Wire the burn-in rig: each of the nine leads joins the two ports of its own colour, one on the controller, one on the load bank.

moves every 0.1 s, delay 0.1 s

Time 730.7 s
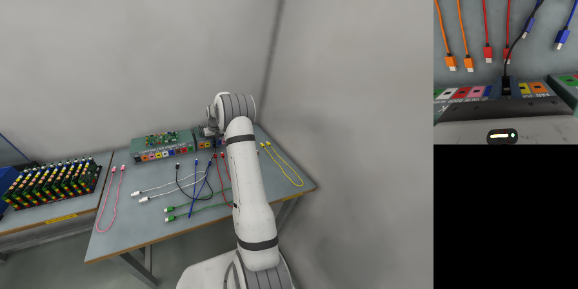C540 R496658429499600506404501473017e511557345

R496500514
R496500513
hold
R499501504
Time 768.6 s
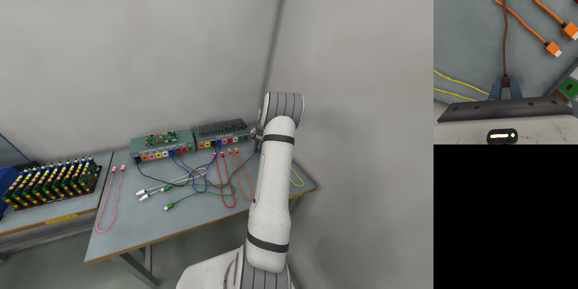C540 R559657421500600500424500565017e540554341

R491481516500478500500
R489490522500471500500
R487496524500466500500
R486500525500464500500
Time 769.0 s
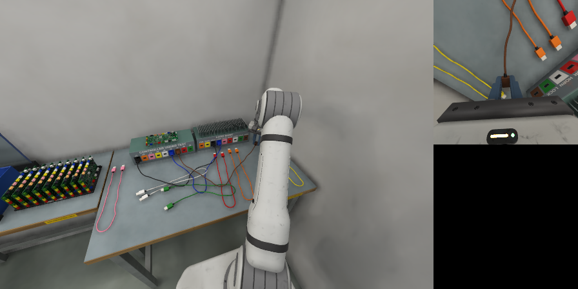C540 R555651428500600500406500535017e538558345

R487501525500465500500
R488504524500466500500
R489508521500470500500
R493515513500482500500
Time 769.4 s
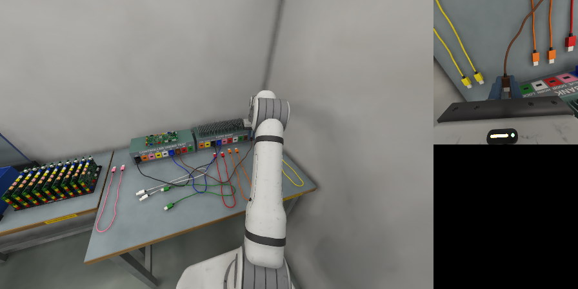C540 R550652438500600499401500484017e536566352

R497519505501493500500
R500513500
R500504499
hold
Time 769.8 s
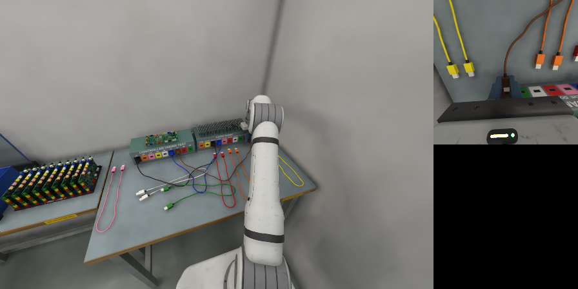C540 R549658441501600500404500473017e536569354

hold
R499500503
R499500506
R498501507
R498501507
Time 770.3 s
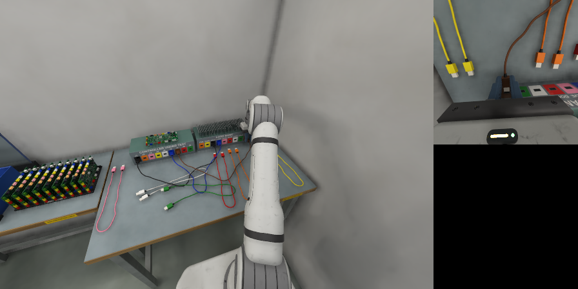C540 R548658442501600500404500473017e535571355

R497499511
R496500515
R496500513
R498500509
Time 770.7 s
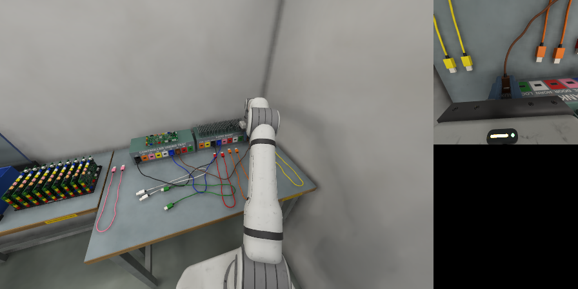C540 R547658446501600499404500473017e535575358

R499500504502500500500
R500500500
R500500499
hold
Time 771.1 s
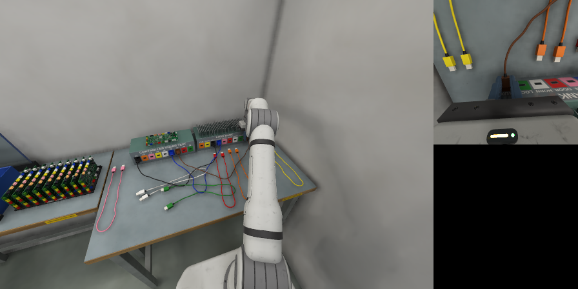C540 R547658446501600499404501473017e535575358

hold
R500500499500500500510
hold
hold
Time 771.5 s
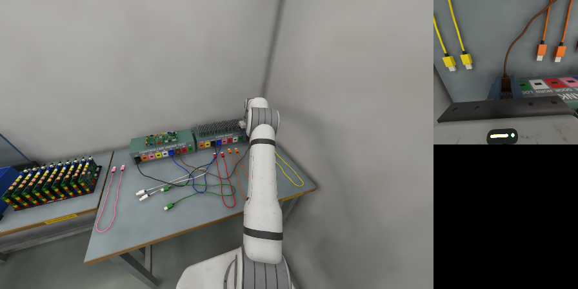C540 R547658446501600500404501473027e535574357

hold
R500497499
R499485499
R495474497
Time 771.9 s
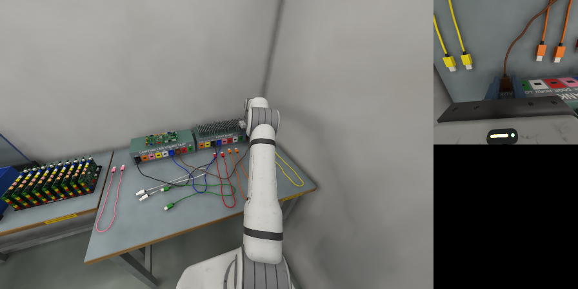C540 R547656445501600500404501473027e535573356

R479477485500502500500
R461488472500504500500
R451495466500504500500
R452498466500504501500
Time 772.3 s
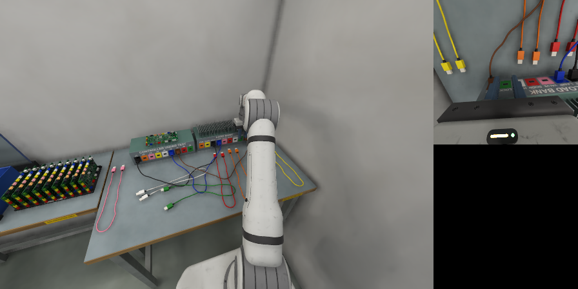C540 R536649438501600500403501477027e530564351

R459500471500503501500
R468499477500502501500
R482499487
R494500496499501500500
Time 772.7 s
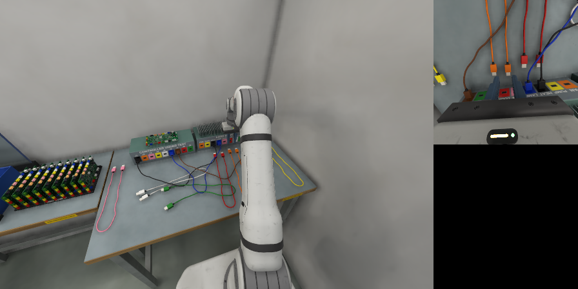C540 R519649426500600501402500480027e522552341

hold
hold
R501511497
R501523495500501500500
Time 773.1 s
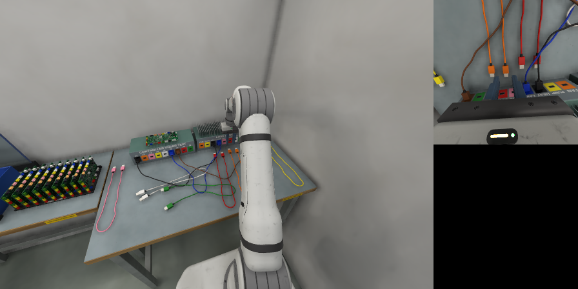C540 R519651426500600500402500481027e522553342

R501531496
R500531499
R500527500
R500520500
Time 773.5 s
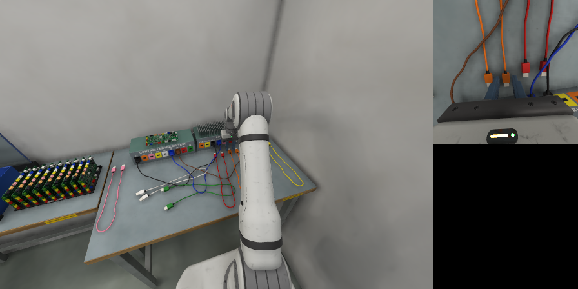C540 R519664425500600500402500482027e521557345

R500510499
hold
hold
R500499500500501500473
hold
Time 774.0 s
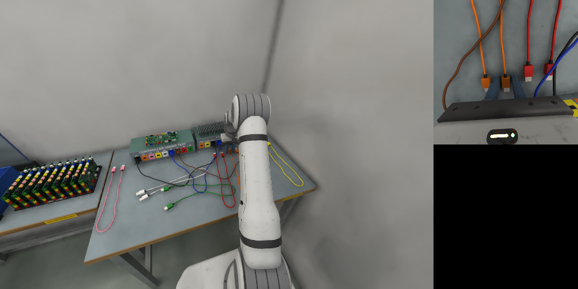C540 R519666425500600500402500482027e521558346

hold
hold
hold
hold
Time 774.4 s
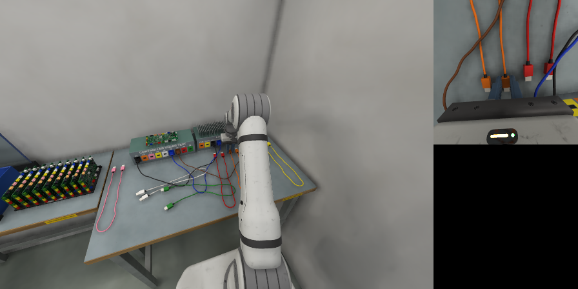C540 R519666425500600500401500483017e521558346

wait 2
R500486500
R499472500
R491463499501499500500
R479465498500498500500
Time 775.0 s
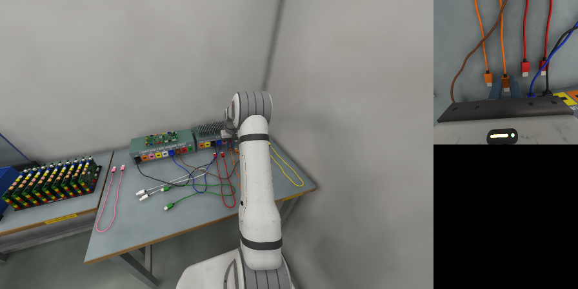C540 R519659425500600500401500483017e521556344

R462477496500497500500
R449491495500497500500
R442499494500496500500
R441500495500496501500
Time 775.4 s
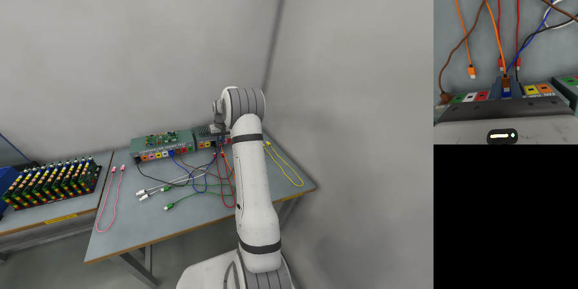C540 R498651423501600500403501478017e512552340

R446503495500497501500
R455508495500497501500
R473515497
R491519499
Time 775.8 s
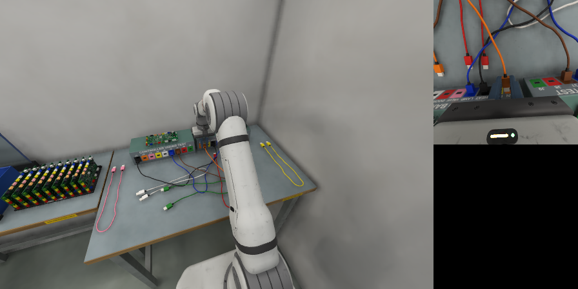C540 R480654421500600500404500474017e503555341

R499514500
hold
hold
hold
